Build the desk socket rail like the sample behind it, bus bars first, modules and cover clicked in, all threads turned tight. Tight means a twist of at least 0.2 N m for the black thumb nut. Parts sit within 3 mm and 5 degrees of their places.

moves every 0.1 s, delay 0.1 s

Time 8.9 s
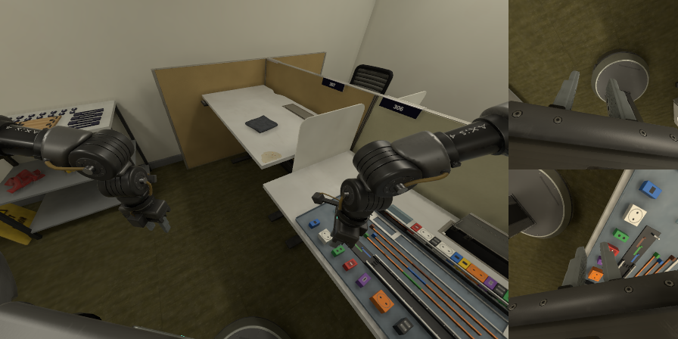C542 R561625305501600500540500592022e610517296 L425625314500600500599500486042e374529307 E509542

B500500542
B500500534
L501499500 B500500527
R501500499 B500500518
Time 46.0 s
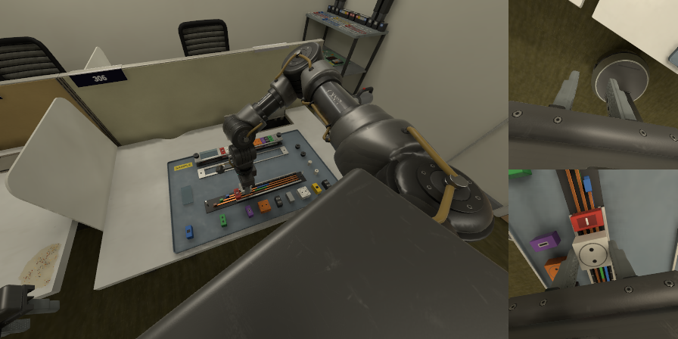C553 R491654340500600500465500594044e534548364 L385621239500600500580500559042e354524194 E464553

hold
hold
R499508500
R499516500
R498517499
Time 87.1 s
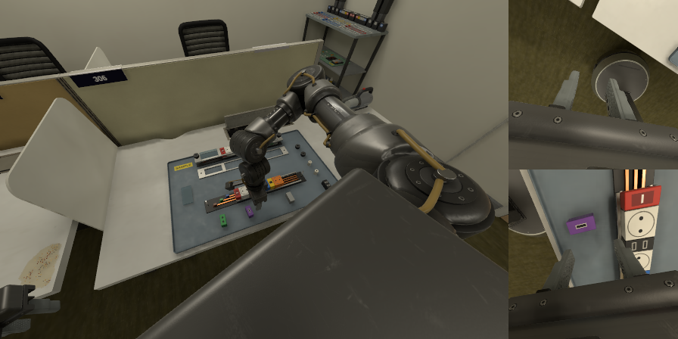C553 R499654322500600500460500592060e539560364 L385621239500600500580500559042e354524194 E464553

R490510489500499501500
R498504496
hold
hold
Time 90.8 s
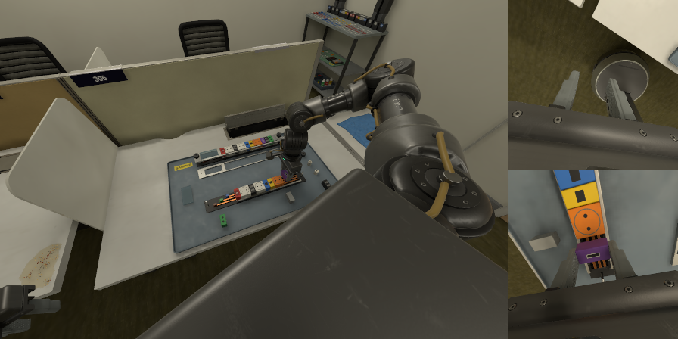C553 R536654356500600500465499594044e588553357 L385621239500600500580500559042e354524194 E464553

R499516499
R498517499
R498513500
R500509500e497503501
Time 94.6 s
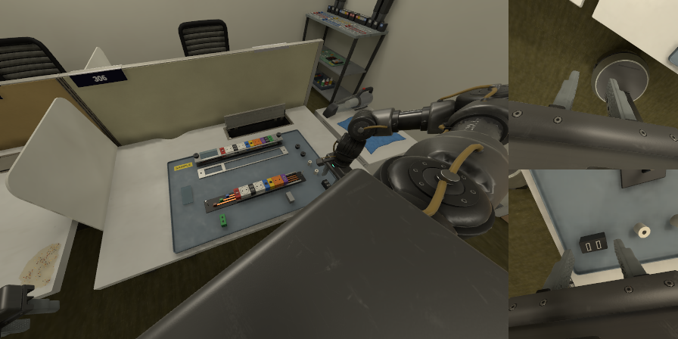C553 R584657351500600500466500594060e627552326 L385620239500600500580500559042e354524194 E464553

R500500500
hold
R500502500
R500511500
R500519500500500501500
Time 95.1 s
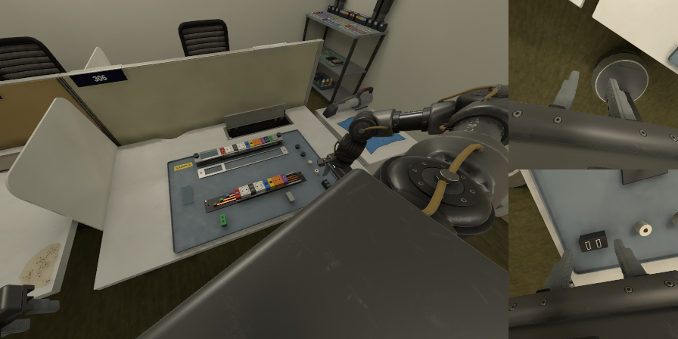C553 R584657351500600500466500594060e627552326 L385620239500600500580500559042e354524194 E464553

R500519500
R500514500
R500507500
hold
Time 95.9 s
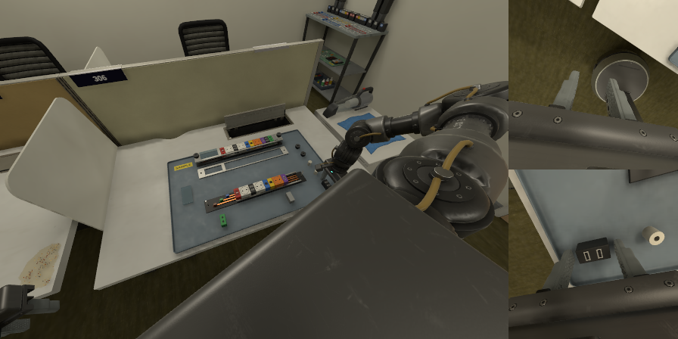C553 R585665351500600500466500594060e625553330 L385620239500600500580500559042e354524194 E464553

R500500500500500500460
R500500500500500500460
R500500499500500500490
R500498499500500500490
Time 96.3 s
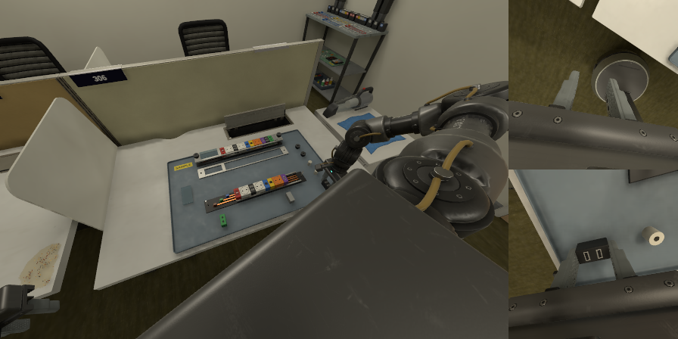C553 R585665351500600500466500594044e624553330 L385620239500600500580500559042e354524194 E464553

R500488500500500500490
R498477501
R489470502
R478469503
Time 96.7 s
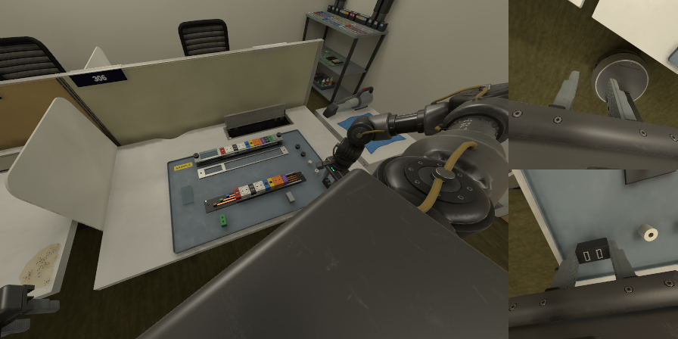C553 R584660351499600500466500594044e627553327 L385620239500600500580500559042e354524194 E464553

R465478506
R455490508
R450497509
R450500509
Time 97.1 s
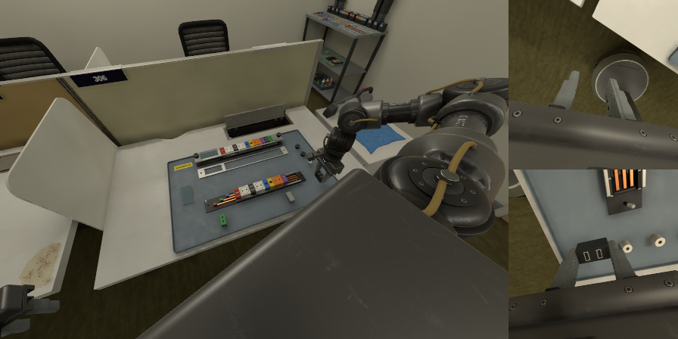C553 R573651353499600500466500594044e620552335 L385620239500600500580500559042e354524194 E464553

R451500508
R453500507500500500500
R461501506e461499525
R471503505e472499517
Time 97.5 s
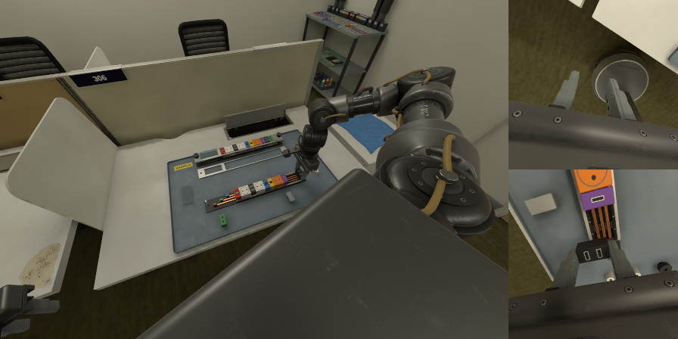C553 R551651356500600500466500594044e602554350 L385620239500600500580500559042e354524194 E464553

R485502503
hold
hold
hold
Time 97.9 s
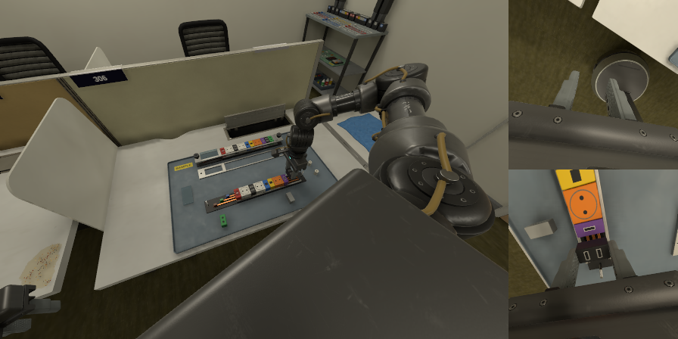C553 R541652358500600500466500594044e595554354 L385621239500600500580500559042e354525194 E464553

R500511500
R499522500
R499522500
R500514500
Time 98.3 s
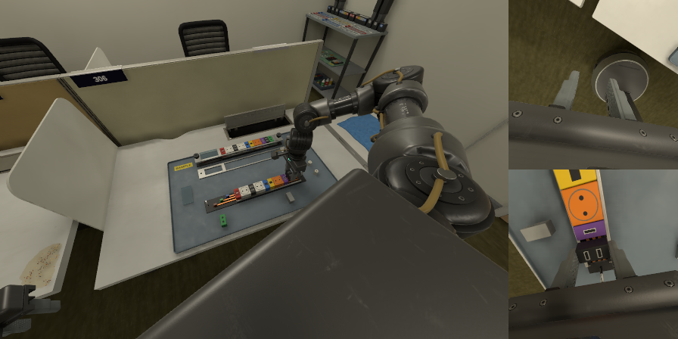C553 R541655358500600500466500594044e593556355 L385621239500600500580500559042e354525194 E464553

R500509499
R500506499
R500507500
R500510500
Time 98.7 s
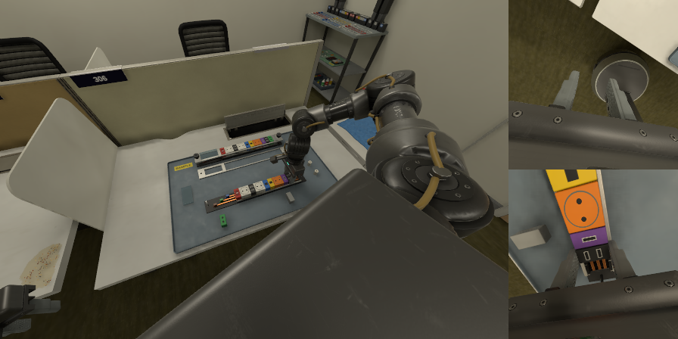C553 R541662358500600500466500594044e592559355 L385621239500600500580500559042e354525194 E464553

R501514500
R501516500
R501516500
hold
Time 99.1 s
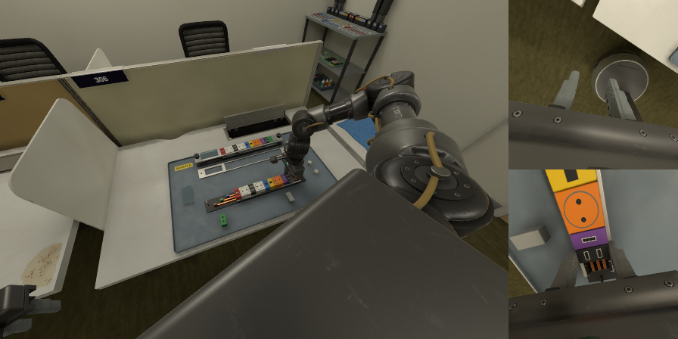C553 R541662359499600500466500594044e592559356 L385621239500600500580500559042e354525195 E464553

R501510500
R501505500
R501501500
R501499500
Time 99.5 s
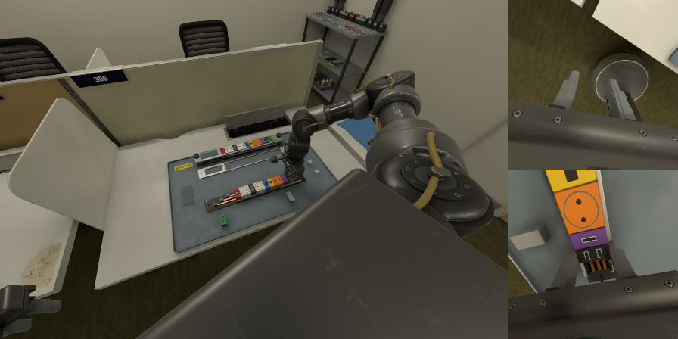C553 R541662358499600500466500594044e592559355 L385621239500600500580500559042e354525194 E464553

hold
hold
hold
R500499500500500500512
hold
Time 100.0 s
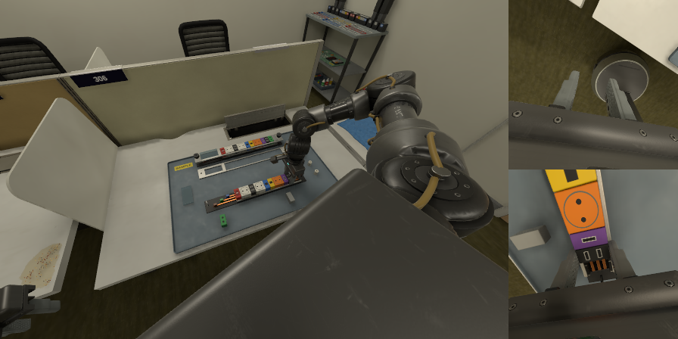C553 R541662358499600500466500594044e592559355 L385621239500600500580500559042e354525194 E464553

hold
hold
R500494500
R500483500
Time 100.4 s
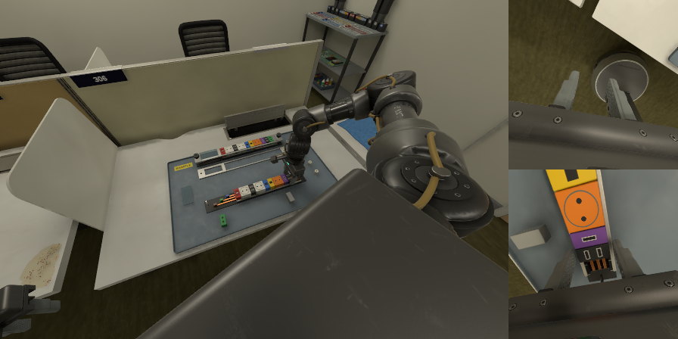C553 R541661358499600500466500594056e592559355 L385621239500600500580500559042e354525194 E464553

R496478497500501499504
R488483491
R477492483e479496511
R466498477
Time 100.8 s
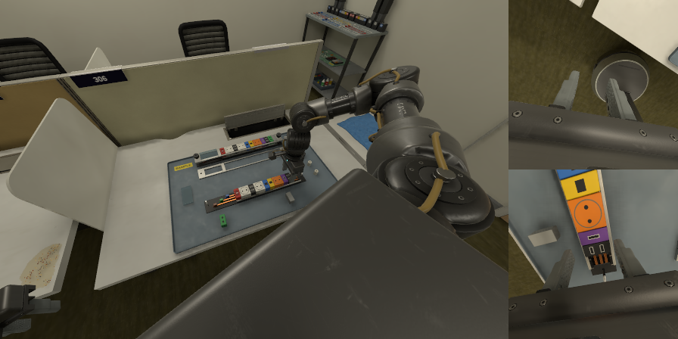C553 R537654355500600500467500594060e592556356 L385621239500600500580500559042e354525194 E464553

R460500474500501500500
R459500472
R459500471500501500500
R460500472500501500500e446503510
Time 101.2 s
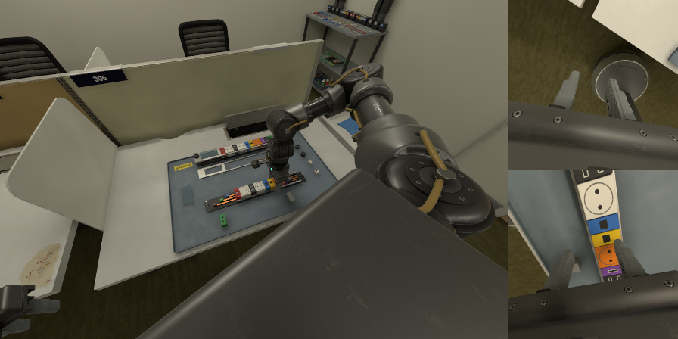C553 R520653344500600500468500595060e574557362 L385621239500600500580500559042e354524194 E464553

R459500471
R459500472500501500500
R459500472e438496499
R459500472500501500500e438493496
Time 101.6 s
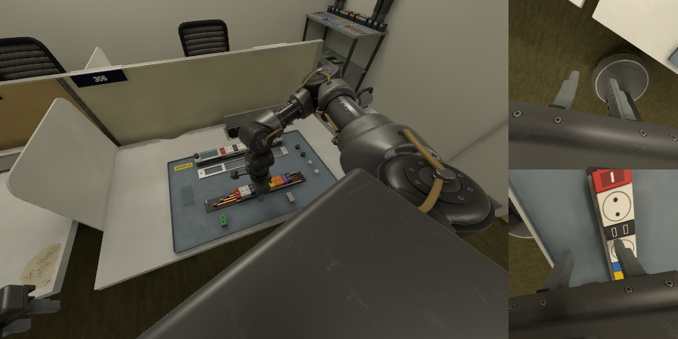C553 R502653331500600500469500595060e550560365 L385621239500600500580500559042e354524194 E464553

R460499472e443499491
R460499472500501500500e446502487
R459500472
R459501472500501500500e448497481
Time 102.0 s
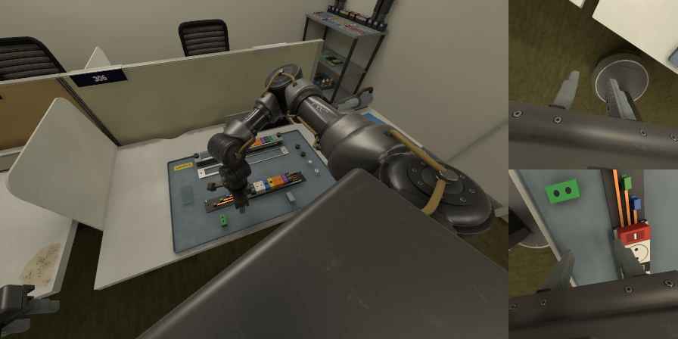C553 R485653319500600500470500596060e523558361 L385621239500600500580500559042e354524194 E464553

R464505474e454495481
R473511481500501501500e468504483
R483513488
hold
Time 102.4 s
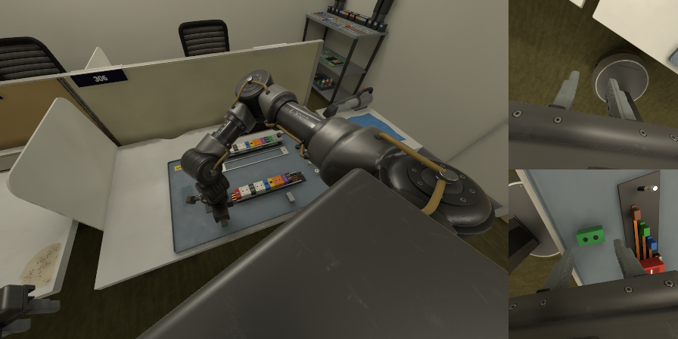C553 R471656309500600500472500596060e504558353 L385621239500600500580500559042e354524194 E464553

hold
R501500500
hold
R500506500
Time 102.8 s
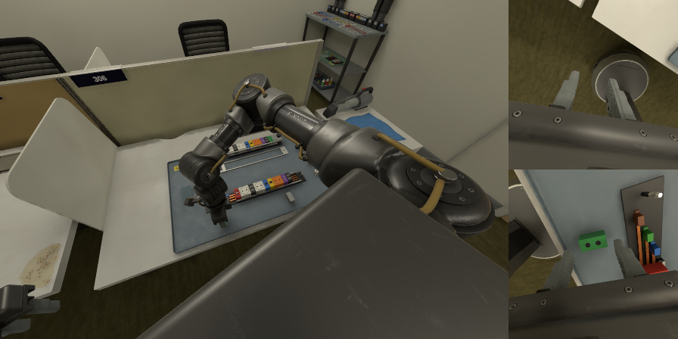C553 R470657308500600500472500596060e502560351 L385621239500600500580500559042e354524194 E464553

R500516500
R500520500
R500517500
R500510500500501500500
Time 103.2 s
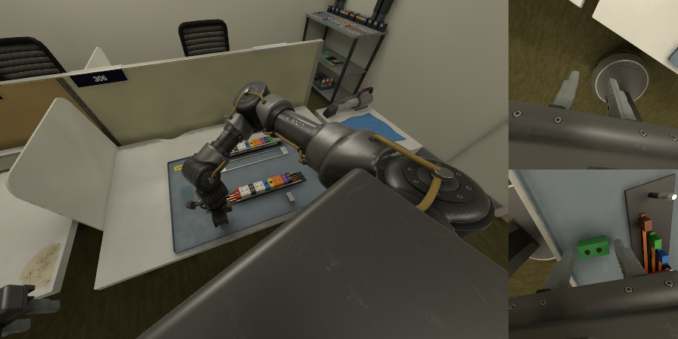C553 R470663308500600500472500596060e502565351 L385621239500600500580500559042e354524194 E464553

R500504500
hold
hold
R501500500500499500460
R501500500500500500460
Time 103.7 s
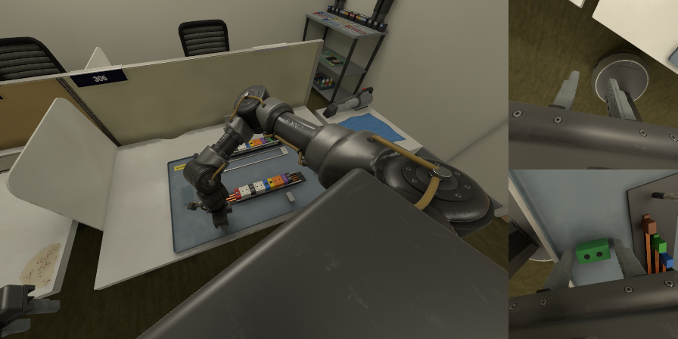C553 R470666308500600500473500596060e503567350 L385621239500600500580500559042e354524194 E464553

R500500500500500500460
R500500500500500500460
R500500500500500500490
R500500500500500500490
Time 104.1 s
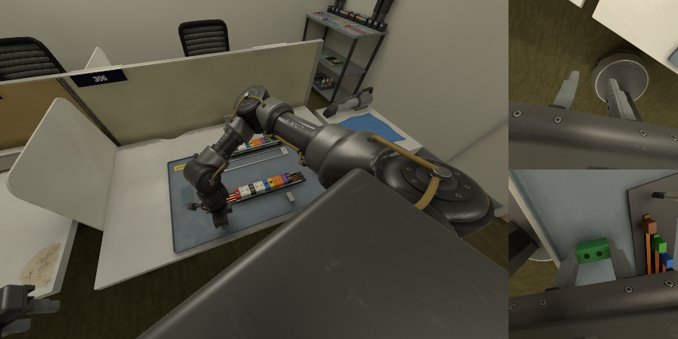C553 R470666309500600500472500596044e503567350 L385621239500600500580500559042e354524194 E464553

R500493500500500500490
R500482500
R505473503
R513468509
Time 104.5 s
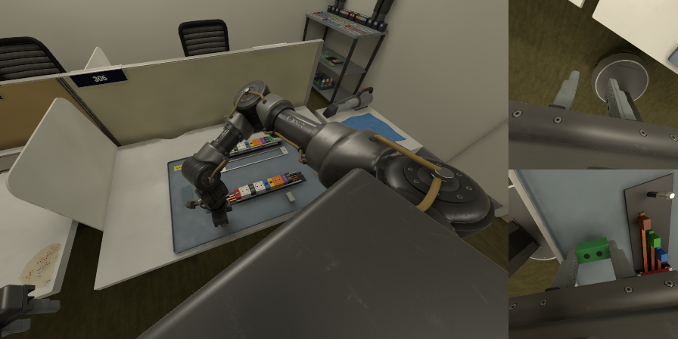C553 R470661309500600500472500596044e503564351 L385621239500600500580500559042e354524194 E464553

R526473517
R537484524499499500500e540481520
R543494528e549489520
R544499530500499500500
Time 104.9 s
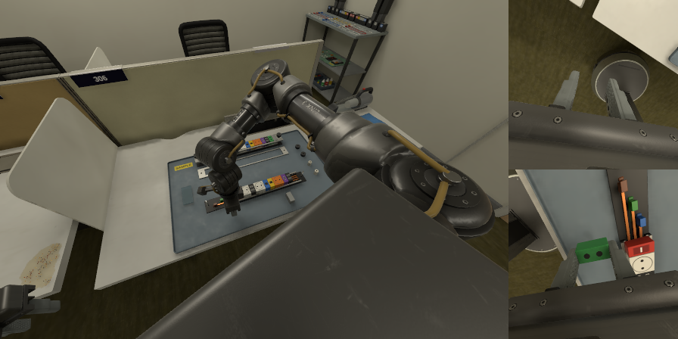C553 R482651317500600500471500596044e514555358 L385621239500600500580500559042e354525194 E464553

R544500530
R544500529500498499500
R544500529
R544500529500499500500
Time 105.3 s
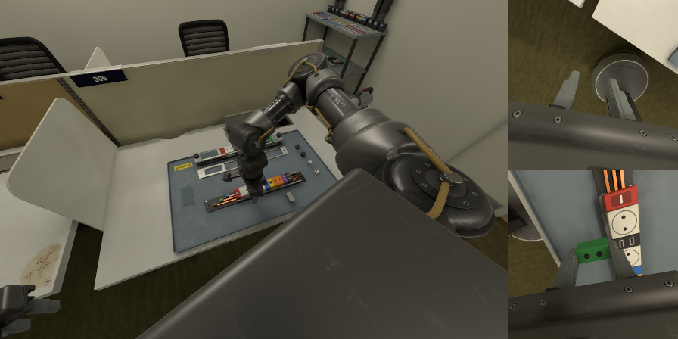C553 R502651330500600500469500595044e539553364 L385621239500600500580500559042e354525194 E464553

R544500529e560493498
R545500529500499500500
R544500529
R544500529501499500500
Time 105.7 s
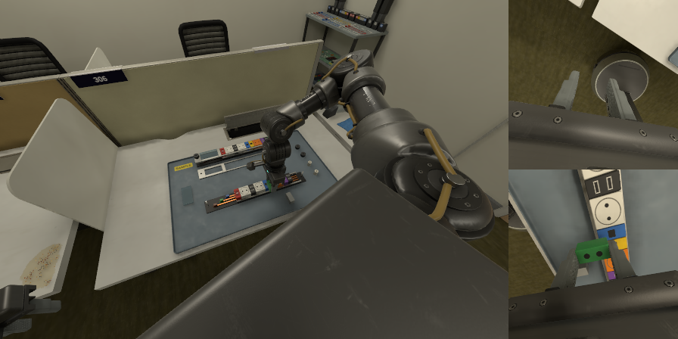C553 R521652343500600499468501595044e566551364 L385621239500600500580500559042e354525194 E464553

R543500529
R544500530500499499500
R538501526500499499500
R530502520
